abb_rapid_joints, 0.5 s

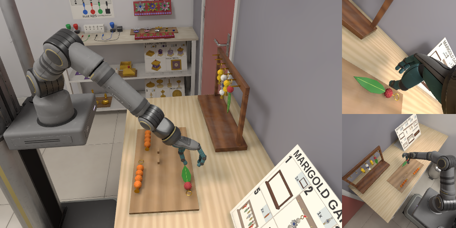R joints 50 46 24 94 6 2 -35, 557 -251 94, 10 -6 -99, 97 -21 11, 32, tips 12 17 104, 18 62 105, 3 62 105. Torso joints 588. Base. Camera 449 -884 703, 6 84 -55, 100 -8 -2
MoveAbsJ [50.5,46.1,23.9,94.3,6.4,1.6,-34.5], vmax, fine, tool0;
g_MoveTo 32.4;
Set_thumb [12.1,17.0,104.3];
Set_index [18.2,61.9,105.5];
Set_middle [2.9,62.0,105.0];
Set_torso [587.6];
Set_base [0.0,0.0,0.0];

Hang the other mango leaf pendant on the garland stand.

MoveAbsJ [55.3,55.0,25.9,84.8,-1.9,10.6,-44.2], vmax, fine, tool0;
g_MoveTo 32.0;
Set_thumb [12.2,16.8,104.3];
